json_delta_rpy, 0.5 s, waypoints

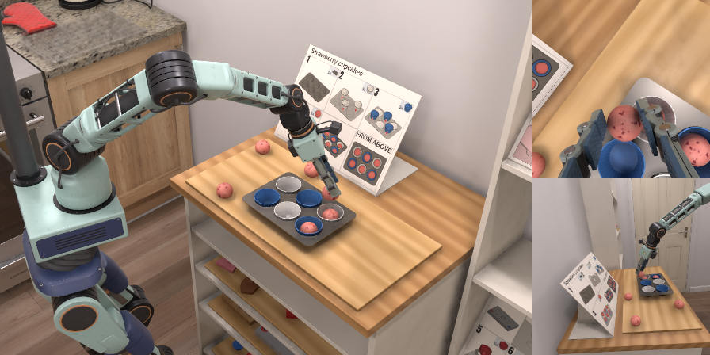R 625 -170 116, 41 -18 -90, -40 -91 0, 41. Camera -115 -1353 1180, 34 72 -60, 90 -43 -1

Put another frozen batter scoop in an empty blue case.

{"arm": {"position": {"x": -39.3, "y": 41.4, "z": -12.5}, "rotation": {"roll": 0.2, "pitch": 0.8, "yaw": 1.4}, "grip": 0.28}}
